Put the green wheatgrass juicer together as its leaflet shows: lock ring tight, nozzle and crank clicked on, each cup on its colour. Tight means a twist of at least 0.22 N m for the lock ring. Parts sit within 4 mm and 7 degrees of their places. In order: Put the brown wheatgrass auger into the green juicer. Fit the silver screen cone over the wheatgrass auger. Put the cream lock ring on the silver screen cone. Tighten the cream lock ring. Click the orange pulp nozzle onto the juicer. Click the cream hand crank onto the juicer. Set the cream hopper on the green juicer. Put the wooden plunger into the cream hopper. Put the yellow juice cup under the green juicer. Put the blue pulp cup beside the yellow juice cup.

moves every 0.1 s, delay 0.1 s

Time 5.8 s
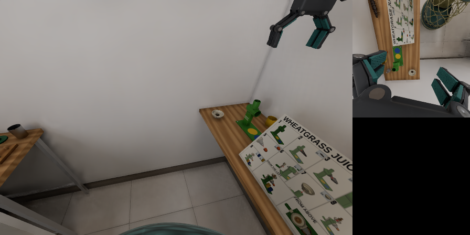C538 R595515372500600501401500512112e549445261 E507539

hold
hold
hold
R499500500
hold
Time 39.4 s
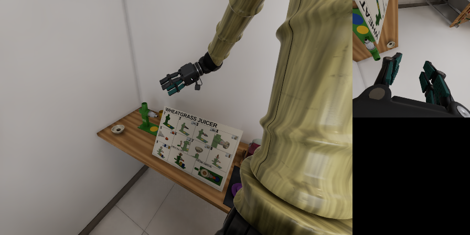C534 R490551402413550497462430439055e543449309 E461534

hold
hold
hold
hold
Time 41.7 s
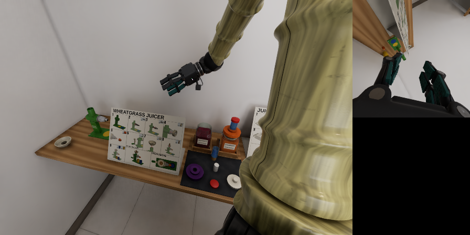C534 R491552401413550496463430440055e543449308 E461534

B467503422
B466503420
B466503421
B466503421
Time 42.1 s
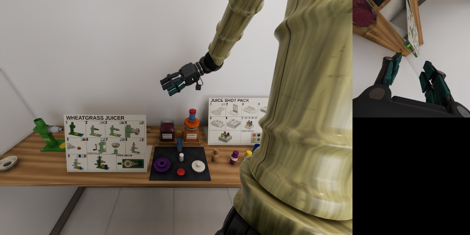C534 R491552401413550496463430440055e543449308 E461534

B467503422
B468503424
B468503426
B470502430
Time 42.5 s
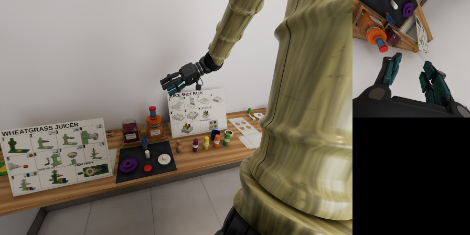C534 R491551401413550496463430439055e543449308 E461534

B472502436
B474502439
B477502446
B480501452
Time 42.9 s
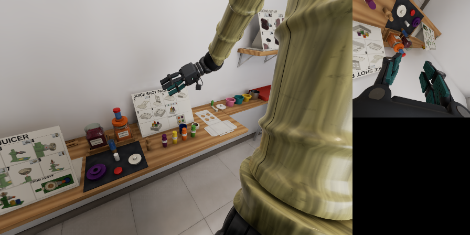C534 R491551401413550496463430439055e543449309 E461534

R498500500 B483501459
B486501465
B489501473
R498500500 B492501481
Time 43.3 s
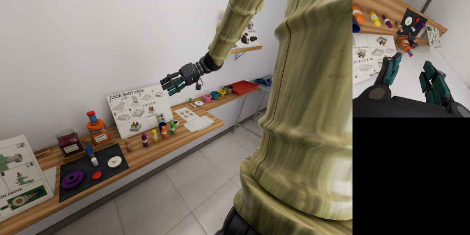C534 R491551401413550496463430439055e544449308 E461534

B496501488
R497501500
R497501500
hold
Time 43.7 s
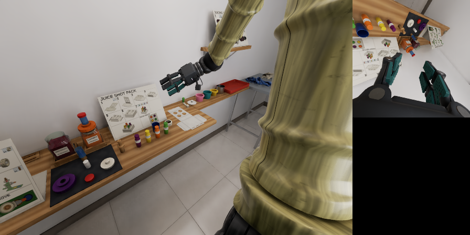C534 R490551401413550496463430439055e543449309 E461534

hold
hold
hold
hold
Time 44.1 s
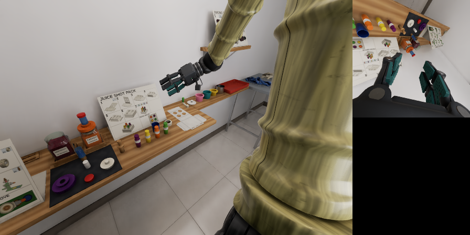C534 R490551401413550496463430439055e542449309 E461534

R500504503501500499500e490501504 B500500500
R500510508502500497500e477503508
R498520515503500494500e457507516
R497528522504499491500e442513522
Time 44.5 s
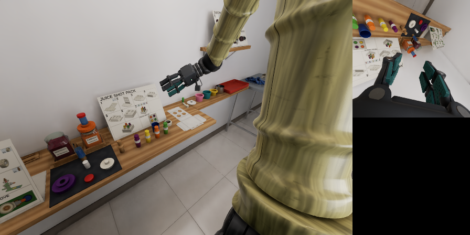C534 R490554403414552496461431438055e537450310 E461534

R497536528505499489500e449517527
R498541532506499488533e463519530
R499542533507499487500e469520529
R499542533507500486500e470521527
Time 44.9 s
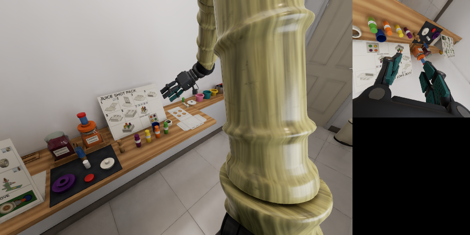C534 R490569415424565499452443433059e517457322 E461534

R498542532507500486500e469523526
R498542532507499487500e469525526
R499542533508500487500e470527525
R499542534508500486500e470528523
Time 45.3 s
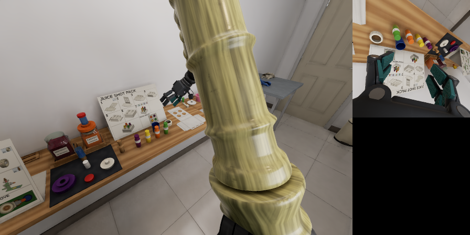C534 R489588430438578505444460427088e504468335 E461534

R498542534507500486500e469530523
R498541533507500487500e470532521
R499542533508499487500e470534520
R499542533508499487500e471536519
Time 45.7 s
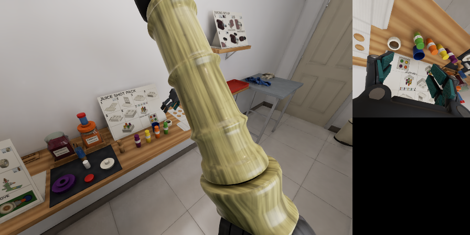C534 R488606445455588513439479424088e491481346 E461534

R498540531507500488500e474535517
R497537526506500490500e478533516
R495531518504501494500
R495524510503501497500
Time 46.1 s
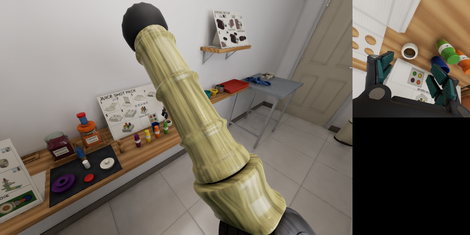C534 R487625458471593520438497421088e479497354 E461534

R497513504
R499504500
hold
hold
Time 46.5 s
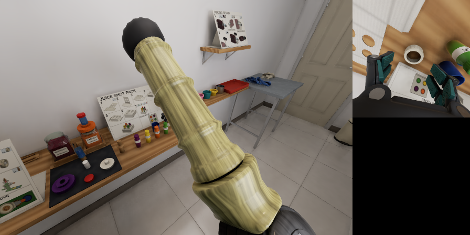C534 R486632461473594522438501422088e478502357 E461534

hold
hold
R499502500
R498505500
R496510501
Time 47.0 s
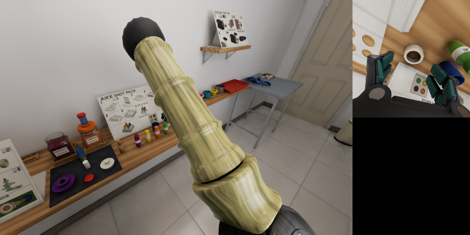C534 R486632461473594523438501422088e478502358 E461534

R495514503e497511506
R494517503e497513507
R494518503e498513508
R496514502e499510507
